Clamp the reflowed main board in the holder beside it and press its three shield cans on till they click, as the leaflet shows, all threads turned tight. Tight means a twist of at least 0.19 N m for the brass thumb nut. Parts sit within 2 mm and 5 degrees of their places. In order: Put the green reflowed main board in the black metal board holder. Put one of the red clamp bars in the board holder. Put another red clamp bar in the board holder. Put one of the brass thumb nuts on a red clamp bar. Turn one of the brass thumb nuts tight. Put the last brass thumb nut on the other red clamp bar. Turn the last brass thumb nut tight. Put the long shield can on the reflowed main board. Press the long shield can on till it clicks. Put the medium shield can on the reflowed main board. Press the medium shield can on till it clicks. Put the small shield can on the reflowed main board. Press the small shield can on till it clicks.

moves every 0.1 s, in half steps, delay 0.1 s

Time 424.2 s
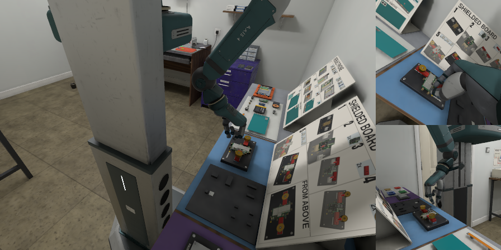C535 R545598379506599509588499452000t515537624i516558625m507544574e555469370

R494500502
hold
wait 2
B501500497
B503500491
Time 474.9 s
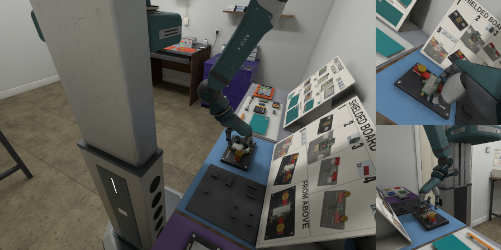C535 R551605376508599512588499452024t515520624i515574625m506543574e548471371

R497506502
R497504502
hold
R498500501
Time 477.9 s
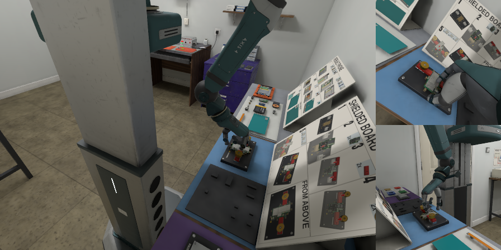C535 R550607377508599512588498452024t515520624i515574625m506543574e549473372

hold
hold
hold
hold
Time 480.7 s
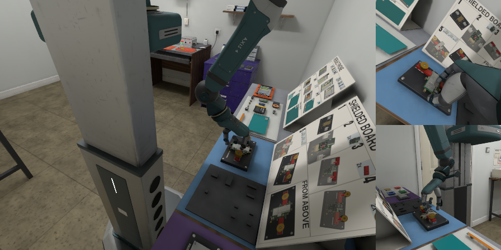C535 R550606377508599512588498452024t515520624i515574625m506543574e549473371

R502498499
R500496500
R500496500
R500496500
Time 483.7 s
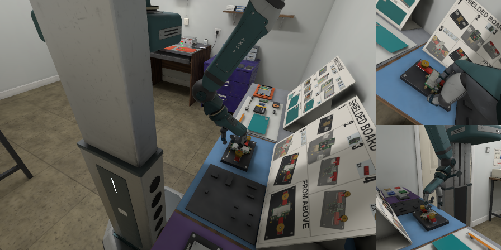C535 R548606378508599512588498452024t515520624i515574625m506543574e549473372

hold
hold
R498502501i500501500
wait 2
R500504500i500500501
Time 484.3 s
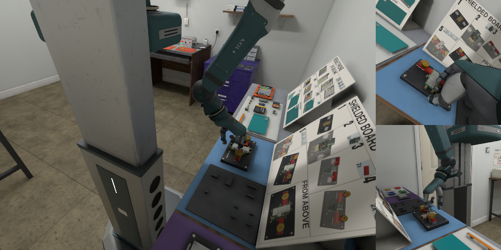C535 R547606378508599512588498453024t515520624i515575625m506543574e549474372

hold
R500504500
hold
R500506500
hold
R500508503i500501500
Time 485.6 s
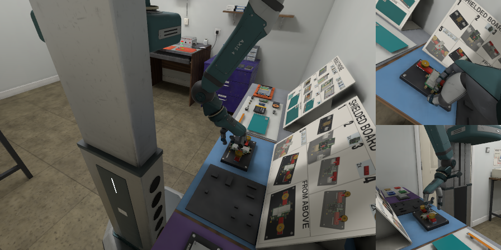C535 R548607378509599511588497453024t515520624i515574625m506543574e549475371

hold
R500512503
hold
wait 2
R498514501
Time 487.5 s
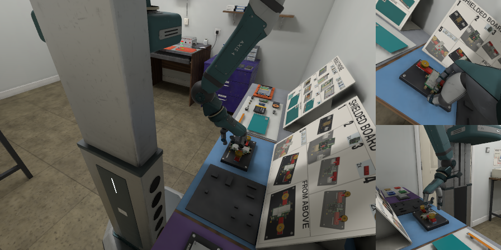C535 R548607377510599511588497452025t515520624i515576626m506543574e549475371

hold
hold
R498502501501500504500
R498498504i500498499
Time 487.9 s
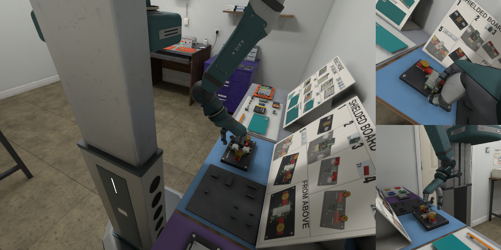C535 R548607377509599511588497452025t515520624i515576626m506543574e549474371

R500496503
R500494500
R500492500500500500500
R500490500i500501500
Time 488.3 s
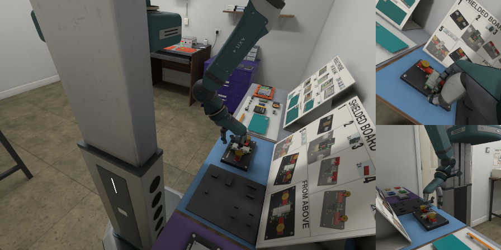C535 R548606378508599512588499453024t515520624i515573625m506543574e549473372

R500490500
R500492500
R500494500
R500496500
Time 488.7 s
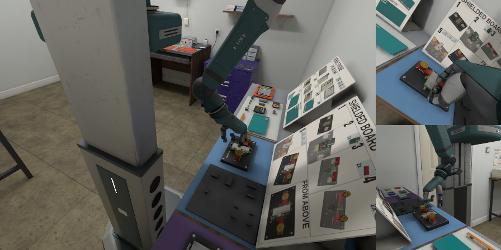C535 R548604378508599512588498453024t515520624i515574625m506543574e548471372

hold
hold
R500488500t500494500i500505500
R500474500t500482500i500517500
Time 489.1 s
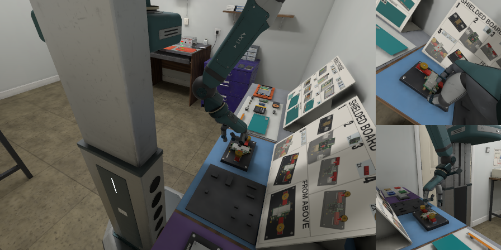C535 R547603378508599512588499453024t515520624i515574625m506543574e548470372

R500460500t500475501i500524501
R500450500t500476499i500522499
R500444500t500483498i500515498
R500444500t500492498
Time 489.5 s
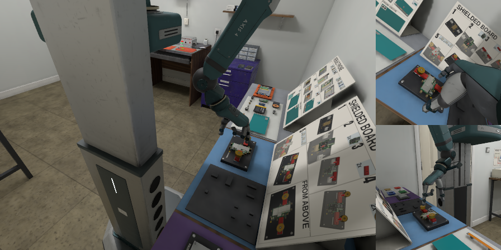C535 R548594378508599512588498453063t515493624i515600625m506543574e546459372

R500442500
R501442502
R501444502
R501446502
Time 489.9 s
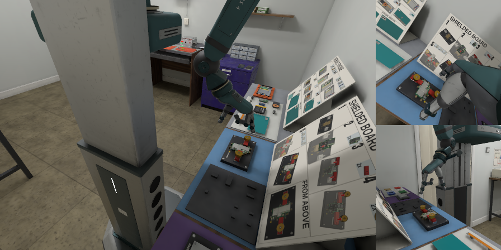C535 R547583378508599512588498453070t515488623i515604624m506543574e543448373

R500454500
R503466500
R503482500
hold
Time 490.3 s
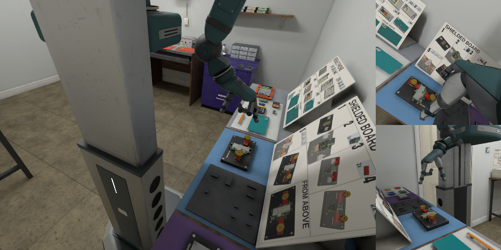C535 R548573378508599512588498453071t515488623i515604624m506543574e538437375

hold
hold
hold
hold
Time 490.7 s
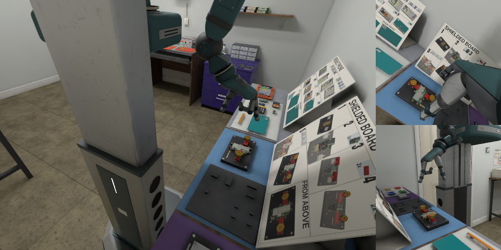C535 R548573378508599512588499453071t515488623i515604624m506543574e538436375

hold
hold
hold
hold
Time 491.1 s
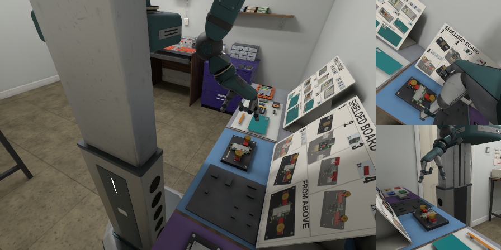C535 R548573378508599512588499453071t515488623i515604624m506543574e538436375

hold
hold
hold
hold
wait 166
done
